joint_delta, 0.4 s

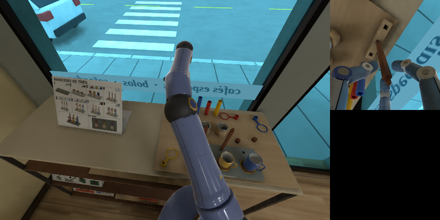R joints -38 56 -60 50 47 82 -5, 679 154 202, 19 0 -98, 98 0 19, 27, tips 0 -21 147, 19 10 146, -19 11 147. Torso joints 572. Base. Camera 21 161 698, 69 9 -72, 12 -99 0

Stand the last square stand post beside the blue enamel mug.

R498500501504500495499483t500510500i493496501m509495500 B500500500
